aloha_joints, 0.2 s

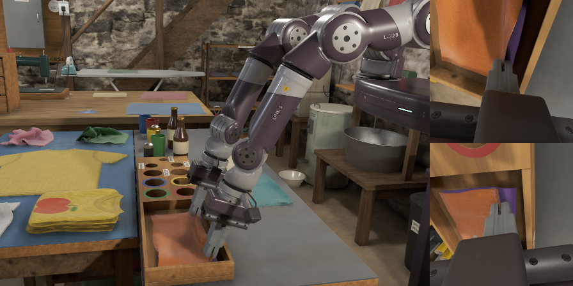R joints -13 76 15 60 -19 10 120, 596 -81 35, 33 2 -94, -94 -2 -33, 2. L joints -9 75 14 65 -19 8 -62, 593 111 36, 33 -1 -94, -94 0 -33, 2. Torso joints 844. Base. Camera 749 837 486, -20 -94 -28, -98 20 3
[-0.163, 1.310, 0.245, 1.128, -0.339, 0.132, -1.085, 0.02, -0.224, 1.324, 0.267, 1.051, -0.335, 0.178, 2.096, 0.02, 0.844, 0.000, 0.000, 0.000]

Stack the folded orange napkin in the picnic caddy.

[-0.162, 1.311, 0.242, 1.128, -0.335, 0.133, -1.089, 0.01, -0.224, 1.324, 0.266, 1.051, -0.333, 0.179, 2.094, 0.04, 0.844, 0.000, 0.000, 0.000]
